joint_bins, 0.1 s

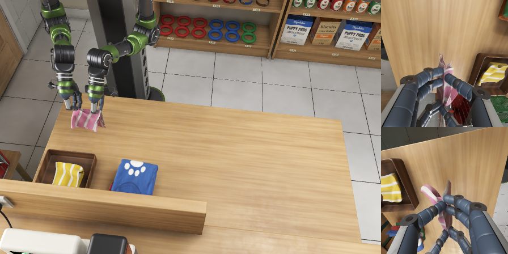R joints -31 2 113 -17 -72 -148, 497 1 157, 10 13 -99, -99 -1 -10, 0, tips 0 -5 141, 12 6 144, -12 7 144. L joints -19 -4 120 -11 -70 -156, 494 93 158, 11 -12 -99, 99 6 10, 1, tips 0 8 143, 12 -10 145, -12 -9 144. Torso joints 673. Base. Camera 1303 588 1356, -55 -6 -83, -17 99 4

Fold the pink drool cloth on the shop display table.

130 129 127 129 130 125 0 128 128 128 128 128 128 128 128 128 128 130 127 127 129 129 1 128 128 128 128 128 128 128 128 128 128 128 128 128
